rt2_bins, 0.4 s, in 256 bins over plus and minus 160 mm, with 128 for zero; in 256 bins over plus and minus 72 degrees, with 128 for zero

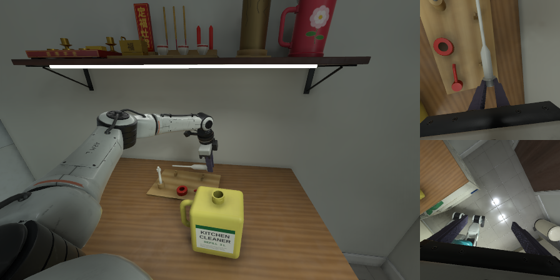R 386 -270 1152, 0 0 -100, 0 -100 0, 128. L 575 530 891, 23 8 -97, 78 59 23, 21. Base. Head 47 25. Camera 134 67 1330, 62 66 -42, 73 -69 0

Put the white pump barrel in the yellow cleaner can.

0 128 128 128 128 128 128 0 122 114 195 105 113 127 254 128 128 128 128 128
